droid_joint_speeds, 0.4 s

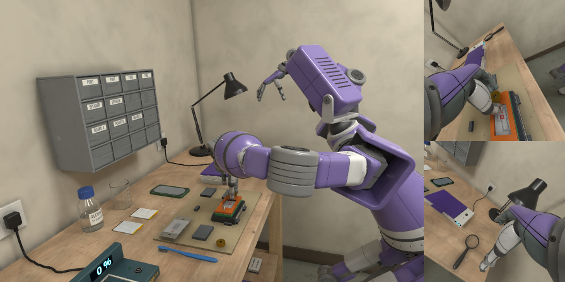R joints 64 126 -1 99 125 -78 6, 377 -423 313, 0 0 -100, 100 0 0, 96, tips 15 -12 123, 21 106 124, 4 106 125, -13 107 122. L joints 152 57 -113 112 125 -54 -37, 464 129 67, 0 1 -100, -16 99 1, 36, tips 15 -21 125, 24 -73 126, 6 -72 125, -10 -40 66. Torso joints 315. Base. Camera 248 986 497, 30 -92 -26, -96 -29 -8

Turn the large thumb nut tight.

[0.00, 0.00, 0.00, 0.00, 0.00, 0.00, 0.00, 0.00, 0.000, 0.000, 0.000, 0.000, 0.000, 0.000, 0.000, 0.000, 0.000, 0.000, 0.000, 0.000, 0.23, 0.11, -0.10, 0.61, -1.49, 0.10, 2.65, 0.62, 0.000, 0.000, 0.000, 0.000, 0.000, 0.000, 0.000, 0.000, 0.000, 0.000, 0.000, 0.000, -0.001, 0.000, 0.000, 0.000]
